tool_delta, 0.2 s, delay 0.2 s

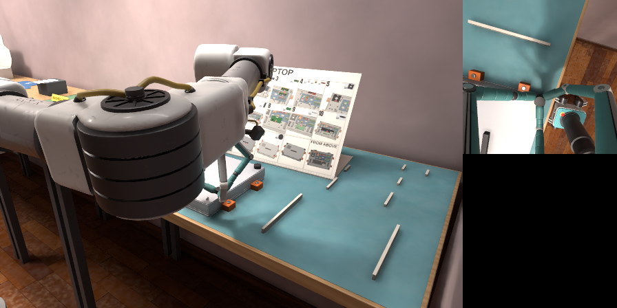R -27 380 633, 0 100 0, -79 0 -62, 15, tips 0 -14 166, 12 6 166, -12 7 166. Base. Camera 418, 0 39 92, 100 1 0

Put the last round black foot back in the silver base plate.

R470512511500500500486t500505498i494496497m507496497 B500500500
